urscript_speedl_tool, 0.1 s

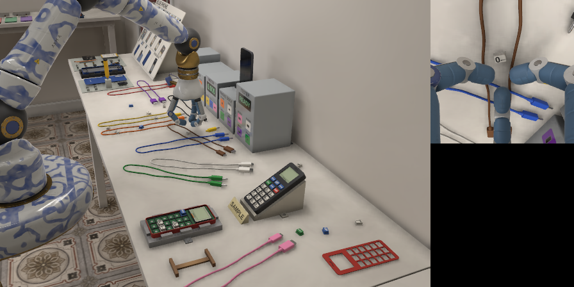R -76 533 1188, 0 100 0, 97 0 25, 18, tips 0 -17 133, 15 9 133, -15 9 133. Base. Camera 567, 0 45 89, 100 0 0

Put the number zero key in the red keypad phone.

speedl(in_tool([0.013, -0.022, 0.057, 0.00, 0.00, -0.57]), a=5)
rq_move(223)
set_thumb([0.000, 0.000, 0.000])
set_index([0.000, 0.000, 0.000])
set_middle([0.000, 0.000, 0.000])
set_base([0.000, 0.000, 0.00])
